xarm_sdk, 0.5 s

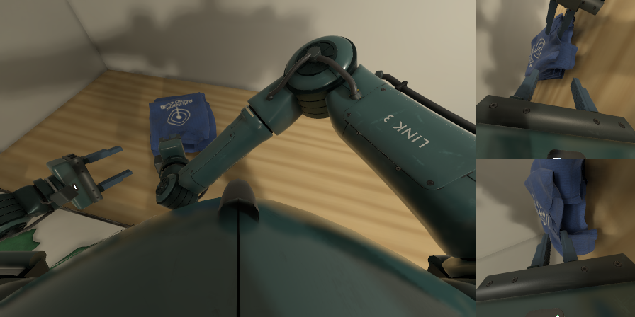R 432 176 96, 89 30 -33, -33 -7 -94, 20. L 365 301 96, 77 -55 -33, -44 -9 -89, 59. Base. Head 0 54. Camera 102 0 479, 58 0 -81, 0 -100 0
right.set_servo_cartesian([432.3, 175.8, 96.0, -109.3, 2.0, -72.1])
right.set_gripper_position(155)
left.set_servo_cartesian([364.7, 301.1, 95.6, -110.3, -17.9, -118.8])
left.set_gripper_position(456)
base.move(0.0, 0.0, 0.0)
head.move(0.1, 54.4)

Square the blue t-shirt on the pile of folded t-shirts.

right.set_servo_cartesian([416.7, 172.6, 99.3, -109.4, 2.2, -72.2])
base.move(0.2, 0.1, 0.0)
